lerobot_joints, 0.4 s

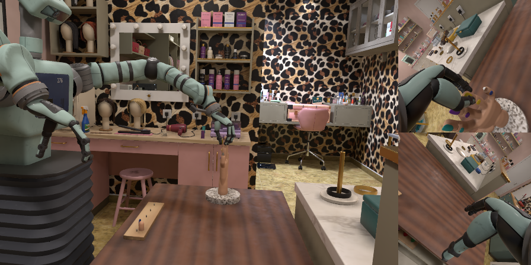R joints 13 147 -33 143 62 -14 83, 324 -367 291, 0 0 -100, 100 0 0, 81, tips 13 -10 103, 18 89 104, 3 90 105. L joints 95 58 -103 79 101 -34 33, 628 207 228, 4 -4 -100, -93 37 -5, 9, tips 12 -27 104, 18 -47 105, 6 -51 105. Torso joints 312. Base. Camera 669 -958 443, -11 98 -15, 99 12 3
{"right_j1.pos": 13.3, "right_j2.pos": 147.0, "right_j3.pos": -33.4, "right_j4.pos": 143.3, "right_j5.pos": 62.1, "right_j6.pos": -13.5, "right_j7.pos": 83.3, "right_grip.pos": 100, "right_thumb_x.pos": 12.6, "right_thumb_y.pos": -10.3, "right_thumb_z.pos": 103.3, "right_index_x.pos": 17.8, "right_index_y.pos": 89.0, "right_index_z.pos": 104.3, "right_middle_x.pos": 3.4, "right_middle_y.pos": 89.6, "right_middle_z.pos": 105.3, "left_j1.pos": 94.7, "left_j2.pos": 57.7, "left_j3.pos": -103.0, "left_j4.pos": 79.3, "left_j5.pos": 101.4, "left_j6.pos": -33.9, "left_j7.pos": 32.9, "left_grip.pos": 12, "left_thumb_x.pos": 12.4, "left_thumb_y.pos": -26.8, "left_thumb_z.pos": 104.2, "left_index_x.pos": 18.0, "left_index_y.pos": -46.9, "left_index_z.pos": 105.0, "left_middle_x.pos": 6.0, "left_middle_y.pos": -50.9, "left_middle_z.pos": 105.4, "t1.pos": 312.1, "forward.pos": 0.0, "left.pos": 0.0, "turn_left.pos": 0.0}

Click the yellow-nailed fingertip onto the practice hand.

{"right_j1.pos": 13.2, "right_j2.pos": 147.0, "right_j3.pos": -33.3, "right_j4.pos": 143.3, "right_j5.pos": 62.1, "right_j6.pos": -13.6, "right_j7.pos": 83.4, "right_grip.pos": 100, "right_thumb_x.pos": 12.6, "right_thumb_y.pos": -10.3, "right_thumb_z.pos": 103.3, "right_index_x.pos": 17.8, "right_index_y.pos": 89.0, "right_index_z.pos": 104.3, "right_middle_x.pos": 3.4, "right_middle_y.pos": 89.6, "right_middle_z.pos": 105.3, "left_j1.pos": 94.7, "left_j2.pos": 57.6, "left_j3.pos": -103.0, "left_j4.pos": 79.2, "left_j5.pos": 101.3, "left_j6.pos": -33.9, "left_j7.pos": 32.9, "left_grip.pos": 25, "left_thumb_x.pos": 12.1, "left_thumb_y.pos": -20.2, "left_thumb_z.pos": 104.3, "left_index_x.pos": 15.4, "left_index_y.pos": -54.6, "left_index_z.pos": 105.1, "left_middle_x.pos": 6.8, "left_middle_y.pos": -57.0, "left_middle_z.pos": 105.4, "t1.pos": 312.1, "forward.pos": 0.0, "left.pos": -0.2, "turn_left.pos": 0.0}
